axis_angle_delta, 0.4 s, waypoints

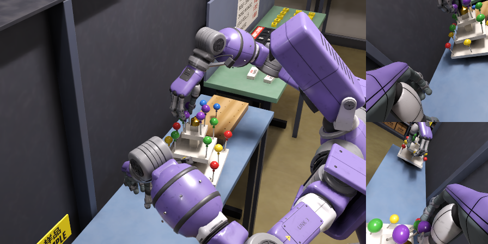R 539 26 249, 3 -2 -100, 34 94 -1, 19, tips 14 29 125, 23 63 126, 6 64 125, -10 42 58. L 489 360 216, 0 0 -100, -77 64 0, 42, tips 15 -18 124, 24 -75 126, 6 -75 126, -10 -41 66. Camera 50 1063 980, 36 -75 -55, -90 -44 2

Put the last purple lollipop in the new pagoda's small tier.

right position: 0.0 0.0 -0.1; gripper: 1.7; thumb: 0.0 0.0 0.0; index: 0.0 0.0 0.0; middle: 0.0 0.0 0.0; ring: 0.0 0.0 0.1
left position: 0.0 0.0 0.0; gripper: 4.2; thumb: 0.0 0.0 0.0; index: 0.0 0.0 0.0; middle: 0.0 0.0 0.0; ring: 0.0 0.0 0.0
